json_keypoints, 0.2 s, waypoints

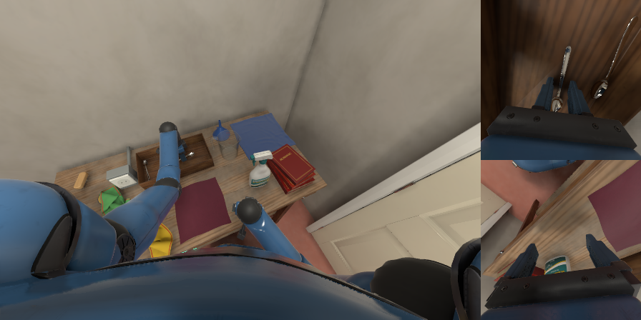R 315 0 88, 31 0 -95, 0 100 0, 94. L 594 404 22, 0 -1 -100, 80 60 0, 30. Base. Camera 101 8 790, 55 7 -83, 12 -99 0
{"right": {"points": [278.1, -0.7, 202.1, 315.5, -57.4, 87.9, 315.5, 56.6, 88.2]}, "left": {"points": [593.3, 405.0, 142.0, 613.8, 419.3, 22.0, 573.7, 389.4, 22.0]}, "base": [0.0, 0.0, 0.000]}

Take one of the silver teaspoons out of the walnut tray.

{"right": {"points": [278.1, -0.7, 202.0, 315.5, -57.4, 87.8, 315.5, 56.6, 88.1]}, "left": {"points": [593.0, 405.0, 139.8, 613.5, 419.3, 19.8, 573.4, 389.4, 19.8]}, "base": [0.0, -0.1, -0.001]}
